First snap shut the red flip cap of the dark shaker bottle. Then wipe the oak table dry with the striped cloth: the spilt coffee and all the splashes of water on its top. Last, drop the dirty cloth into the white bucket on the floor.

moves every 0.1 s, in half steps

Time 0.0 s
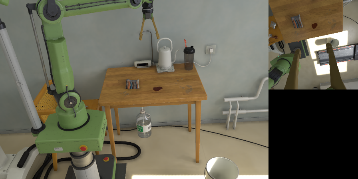C533 R510651611501600500600499496096e385576539

R499498497500500500495
R509502508503502499500
R521506527506508497485
R540512551510514494500
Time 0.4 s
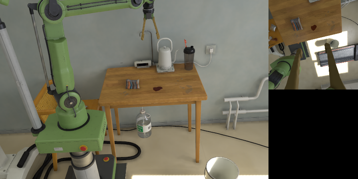C533 R513652616502600503600498492082e387576540

R553516571514520492484
R565520582518524492500
R566520585519524491483
R565520587519524491500
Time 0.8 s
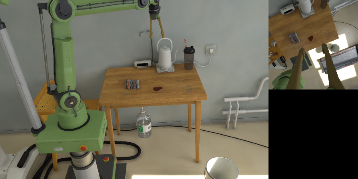C533 R526656633509599514597494475061e397578546

R567520588519524491485
R567520588520524489500
R567520588520524489483
R565518587519524491500
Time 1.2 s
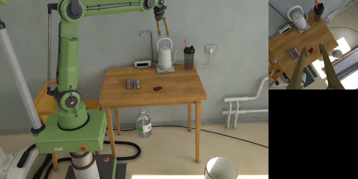C533 R538660650518596523591493460045e408581554

R569520587519526491483
R568520586520526489500
R566518585519524488484
R568518586519524488500
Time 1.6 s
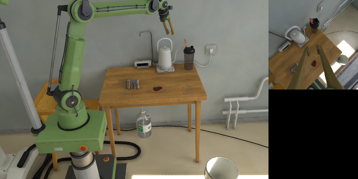C533 R552665669529591531582493443024e418585563

R567518588520524489485
R568518586520524489500
R569520584519524491486
R566522585518524490500
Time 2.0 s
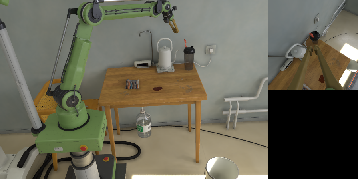C533 R568670691542583537569498427000e428593574

R564528584517520491500
R562536580511514493500
R559546577
R550546564
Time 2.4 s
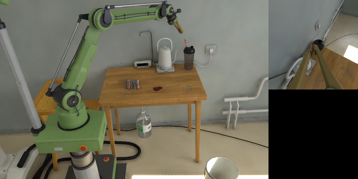C533 R580679708548579538562500422000e440604586

R538536546
R521520527
hold
hold
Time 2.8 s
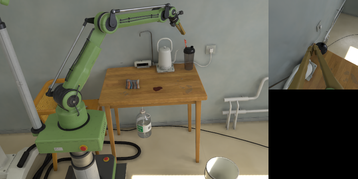C533 R584683713548579538562500422000e446612592

hold
hold
hold
hold
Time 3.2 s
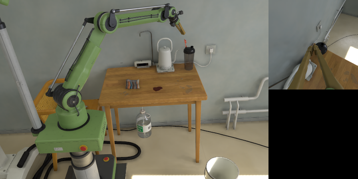C533 R584683713548579538562500422000e446612592

R500496496
R500494496
hold
hold
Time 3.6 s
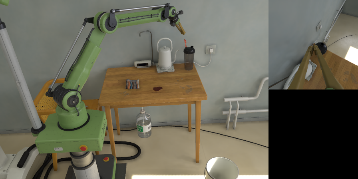C533 R584683713548579538562500422000e445611592

R499502497
R491516495
R485534494
R476550493
